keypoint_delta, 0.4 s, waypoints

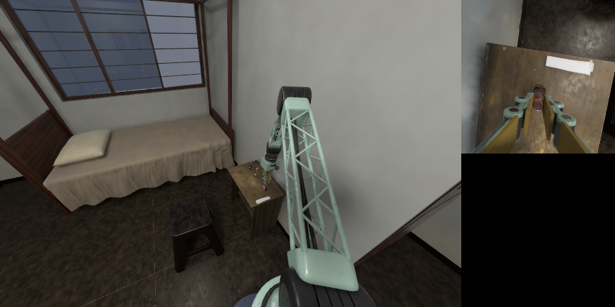R 301 957 897, 0 100 0, -91 0 -41, 20. Camera 1605, 0 60 80, 100 0 0

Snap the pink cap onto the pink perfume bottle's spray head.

R500498501482501490518501506
